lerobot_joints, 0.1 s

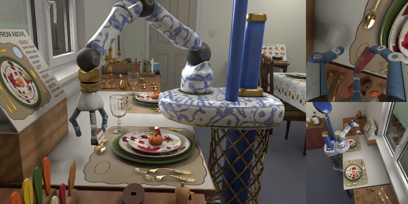R joints -26 50 21 86 -22 49 -116, 465 346 112, 0 -1 -100, -99 15 0, 76, tips 0 -44 147, 41 22 147, -41 22 147. Torso joints 560. Base. Camera 266 1224 457, -1 -97 -25, -100 0 2
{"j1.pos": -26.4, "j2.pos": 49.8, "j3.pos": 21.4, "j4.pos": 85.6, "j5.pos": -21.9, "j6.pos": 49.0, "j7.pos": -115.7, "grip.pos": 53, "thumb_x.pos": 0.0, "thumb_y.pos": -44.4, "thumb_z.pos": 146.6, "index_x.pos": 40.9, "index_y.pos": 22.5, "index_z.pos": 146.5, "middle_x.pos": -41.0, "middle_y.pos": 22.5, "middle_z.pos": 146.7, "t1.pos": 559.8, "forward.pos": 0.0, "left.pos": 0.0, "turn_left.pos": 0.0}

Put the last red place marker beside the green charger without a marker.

{"j1.pos": -29.4, "j2.pos": 55.8, "j3.pos": 21.3, "j4.pos": 83.2, "j5.pos": -25.2, "j6.pos": 45.4, "j7.pos": -117.7, "grip.pos": 43, "thumb_x.pos": 0.0, "thumb_y.pos": -43.8, "thumb_z.pos": 146.8, "index_x.pos": 12.9, "index_y.pos": 18.5, "index_z.pos": 140.5, "middle_x.pos": -13.1, "middle_y.pos": 18.5, "middle_z.pos": 140.7, "t1.pos": 559.8, "forward.pos": 0.0, "left.pos": 0.0, "turn_left.pos": 0.0}
